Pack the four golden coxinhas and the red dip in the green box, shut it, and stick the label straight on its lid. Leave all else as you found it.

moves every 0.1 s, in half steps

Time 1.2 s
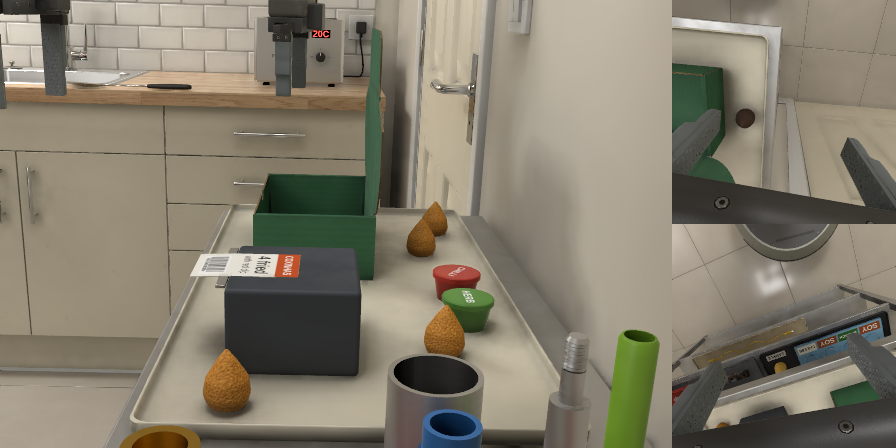C516 R422525446500600500514500599110e420440387 L484530534500600500514500599110e441445575

hold
B504500502
B516500507
B531500515
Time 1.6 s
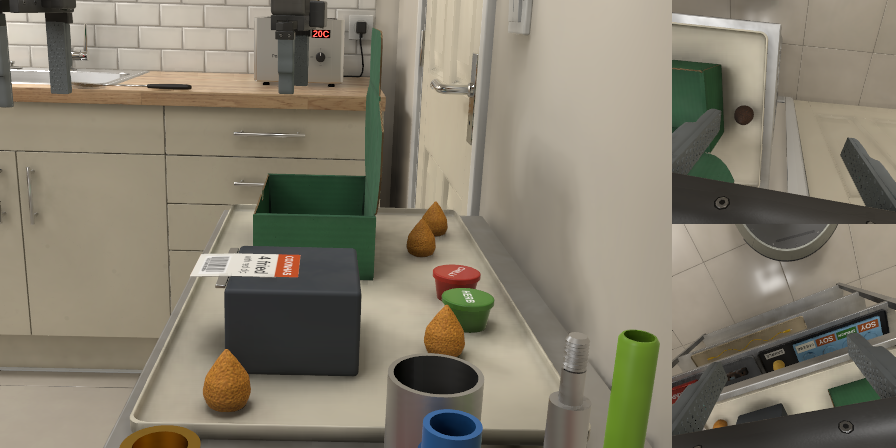C516 R425524447501600500513500599110e423440387 L486529536501600500513500599110e442445576

B545501522
B555501527
L507506504 B560502528
R501500502 B559501527
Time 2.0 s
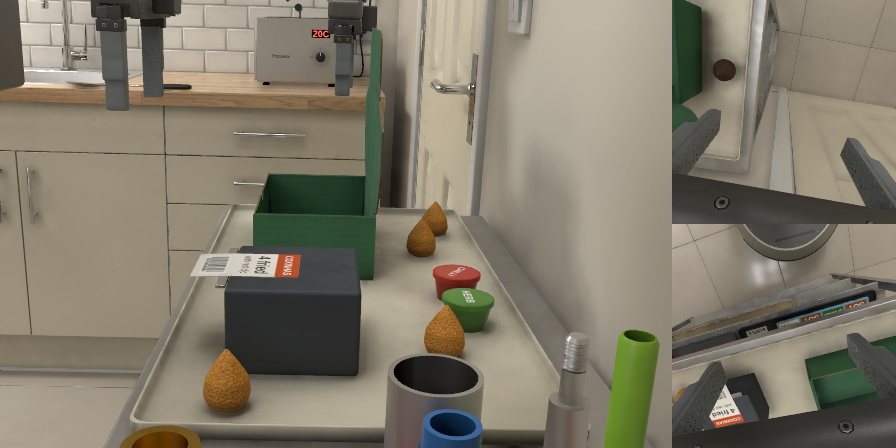C516 R452525452500600500505500600110e450440392 L506530545500600500505500600110e457445581

B554501525
B544501520
B531501516
R494498499 L496496499 B515500507
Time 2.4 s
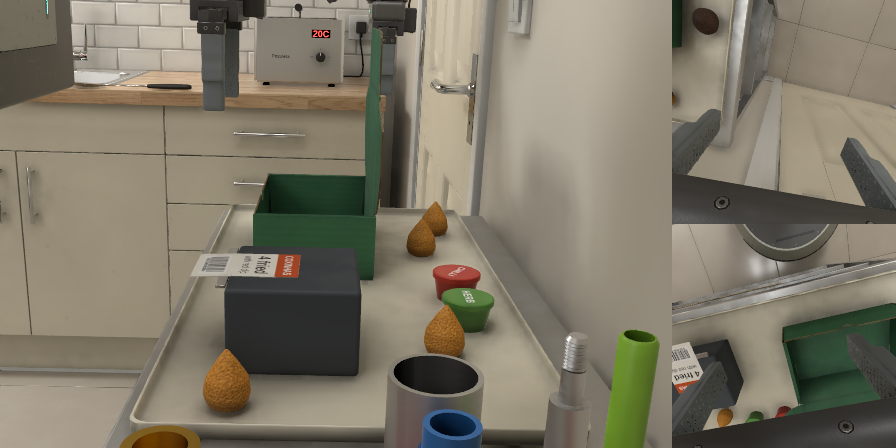C516 R471525457499600500500500600110e475440397 L519530553500600500500500600110e469445587

hold
L491494496
hold
hold
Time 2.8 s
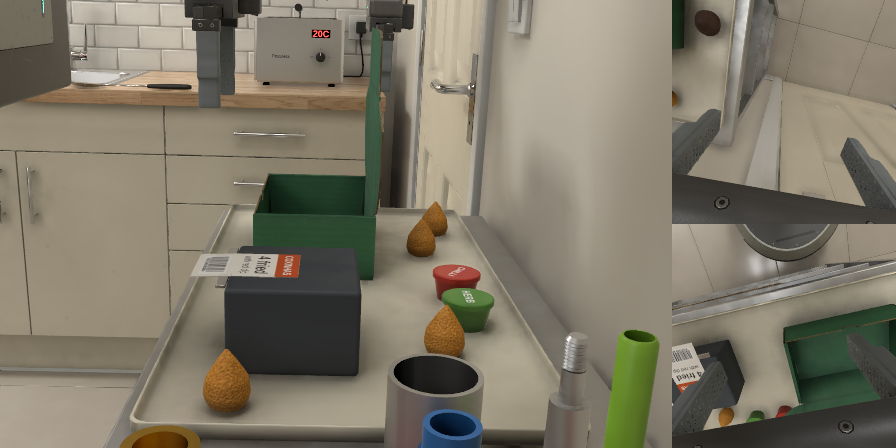C516 R469524456500600500500500600110e476440397 L518529552500600500500500600110e470445587

hold
hold
hold
hold
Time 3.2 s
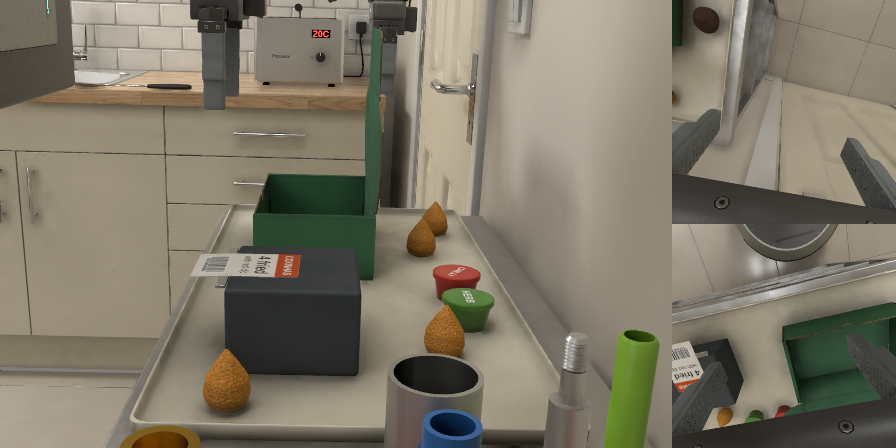C516 R470525456500600500500500600110e476440397 L518530552500600500500500600110e470445587

hold
hold
hold
R502500500508518502500e490490483 L509508482497518495500
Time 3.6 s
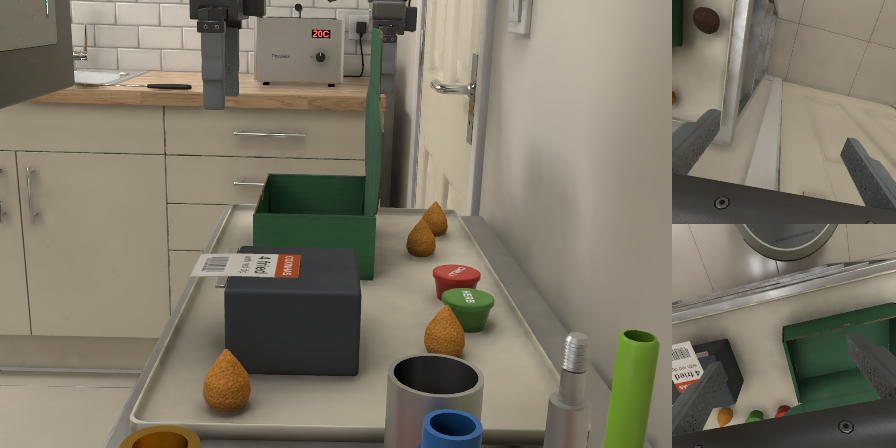C516 R470525457500600500501500600110e476440397 L519530552500600500500500600110e470445587

R502500500516538504500 L520518460492536490495
R507500498524562504500e487508437 L536530437489558485500
R514502495530574505497 L551540426486570482472
R523502489531584508500 L557546419484580480500
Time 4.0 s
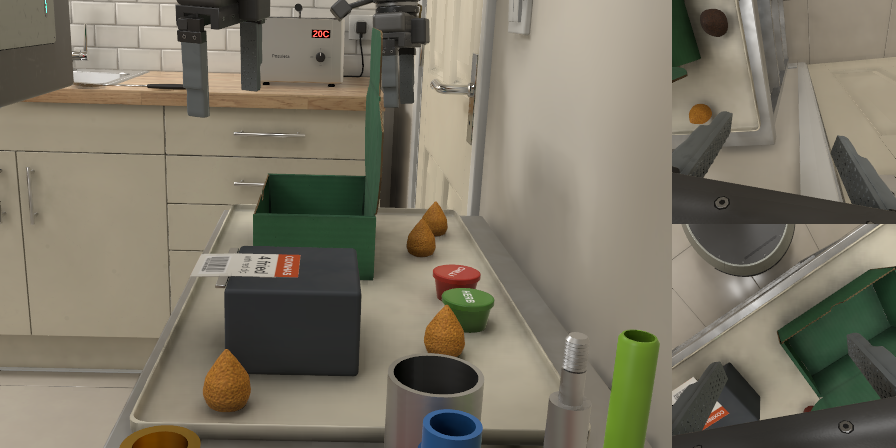C516 R471525456500599516540485590109e473441387 L526536540508599491538506592084e473448584

R533504484533586508490 L556550417483584479470
R546506472533588508500 L545546410483586477500e526536469
R557510463535588507485 L536544406483584477486e525534465
R573512446535588507500 L526544397483584477500e527536459
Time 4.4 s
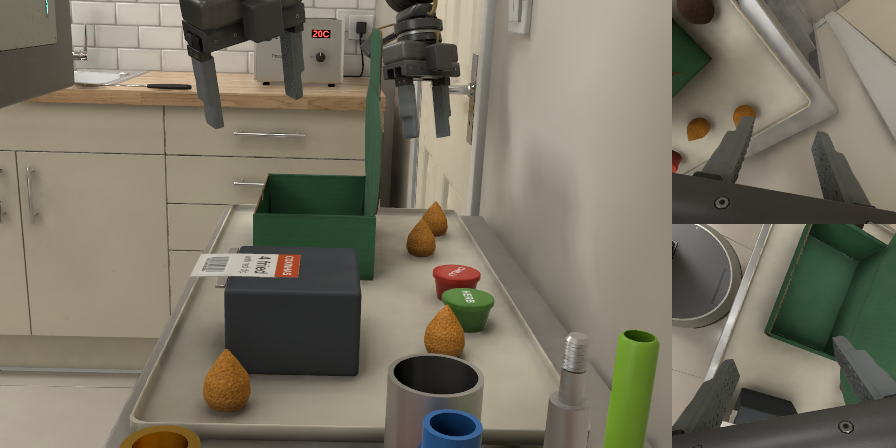C516 R481526451510593535583473548085e469451368 L534545523512596474582505557054e478455578

R584514436533588506480 L520544396484580480500e528544455
R594518431533588506500 L511544400487558484500e528542447
R593520433533588506485 L502542410492532492500e524536446
R591520434533586506500 L495536429
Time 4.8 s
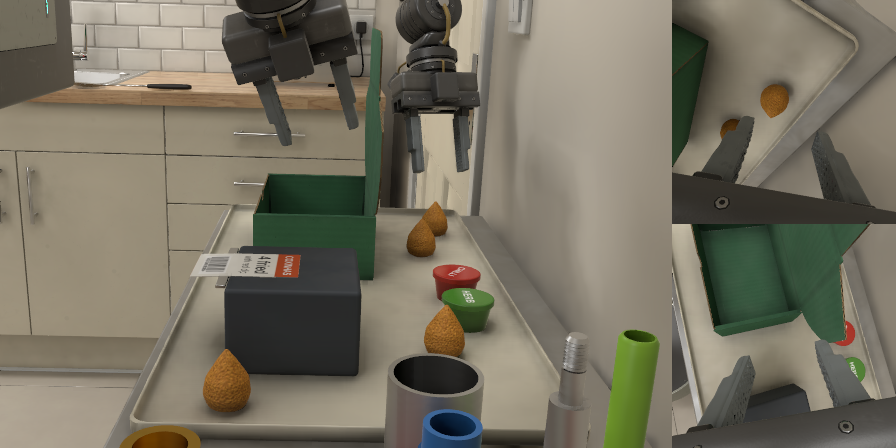C516 R498530438529585544596473488056e460463351 L536553505509593464597501526054e483462568

R588518435533588506500 L495526447
R584516445533586506500e478534474 L497514472
R579514456532586506500
R570510468532584506500 L500500500
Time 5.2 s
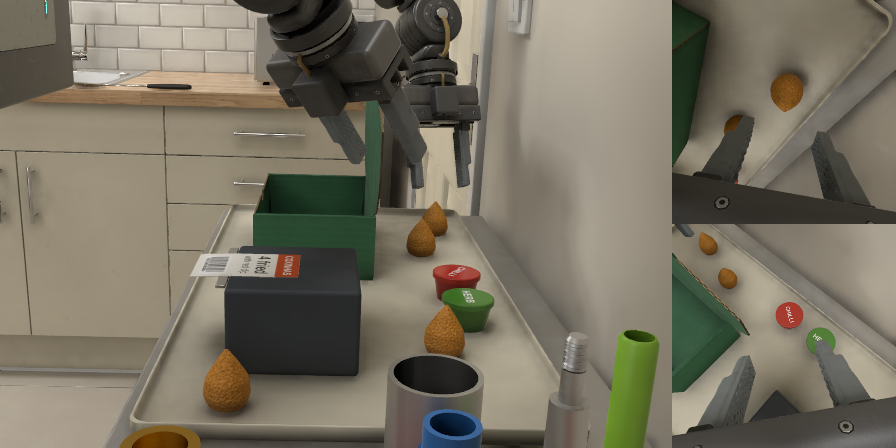C516 R514533427549578539574486434056e455470345 L536556500509593464597500526054e485466563

R559506480530578505497
R544504490524564504497
R530502497516546502497
R515500500510526502500
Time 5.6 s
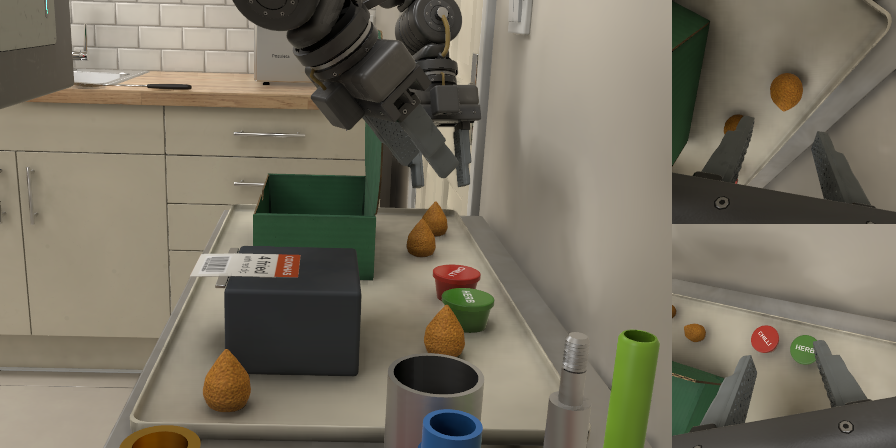C516 R522534425561574528543499410053e459472348 L536556500509593464597500526054e485466563

hold
R500500500
hold
hold
hold
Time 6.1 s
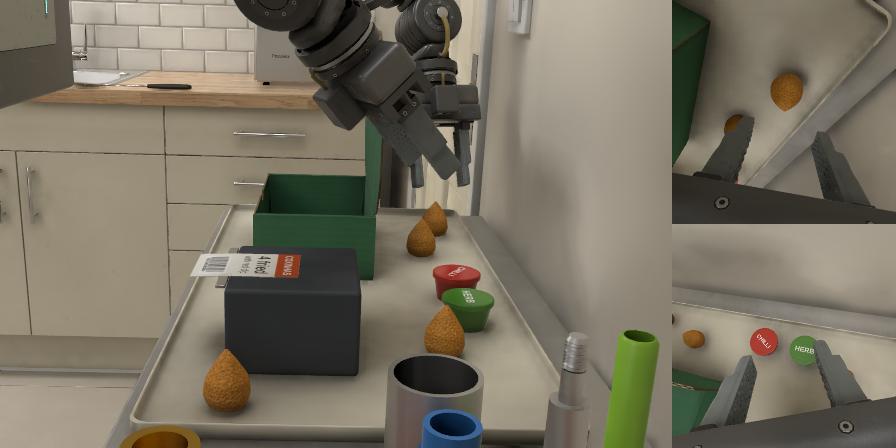C516 R522534425561575528541501409053e459472349 L536556500509593464597500526054e485465563

hold
L498520501
L495540503500500500497
L493556502
